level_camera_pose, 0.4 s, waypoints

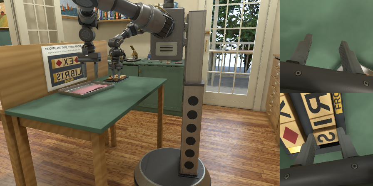R -208 345 1672, 0 100 0, 93 0 -37, 39. L -264 201 1039, 0 100 0, -98 0 20, 51. Base. Camera 384, 0 28 96, 100 1 0
R448586668500600500593500463039 L434550510500600500402500520051 B500500500

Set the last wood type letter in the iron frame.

R448588668500600500593500463036
